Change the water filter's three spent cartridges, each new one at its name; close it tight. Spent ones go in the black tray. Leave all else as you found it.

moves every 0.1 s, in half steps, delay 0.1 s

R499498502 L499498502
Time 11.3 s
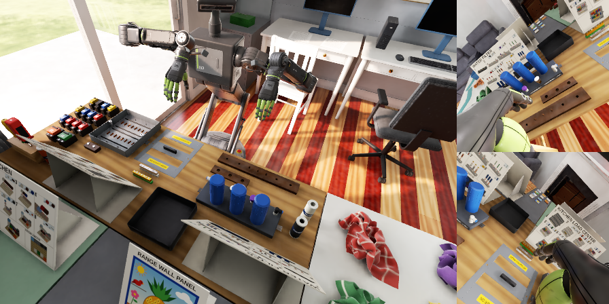C546 R453643479500600500462500407096t515488623i521606624m504606625r487607622l472604602e391603531 L547656470500600500537500593096t515512623i521394624m504394625r487393622l472396602e610649524

R499492502 L499492502
R498478501e500482500 L498478501e500482500
R498464501e500464500 L498464501e499466502
R498460501e501458498 L498458501e499462504
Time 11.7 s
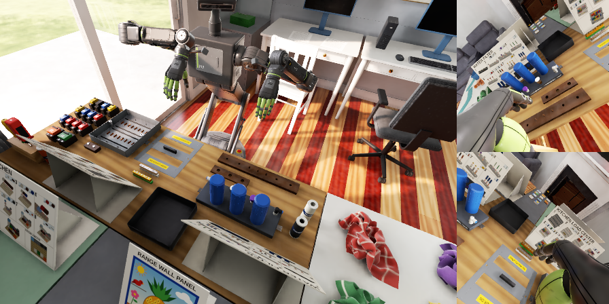C546 R453640479500600500462500407096t515488623i521606624m504606625r487607622l472604602e391601531 L547652470499600500537500593096t515512623i521394624m504394625r487393622l472396602e610647524

R499468504e501468498 L499468504e499470504
R499482504e502482499 L499482502
hold
hold
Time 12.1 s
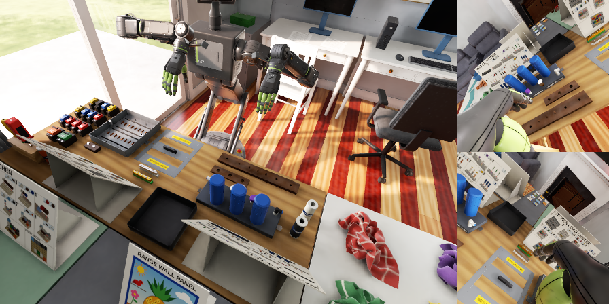C546 R453635479500600500462500407096t515488623i521606624m504606625r487607622l472604602e391594531 L547647470500600500537500593096t515512623i521394624m504394625r487393622l472396602e610640525

hold
hold
hold
B501503500
B505509499
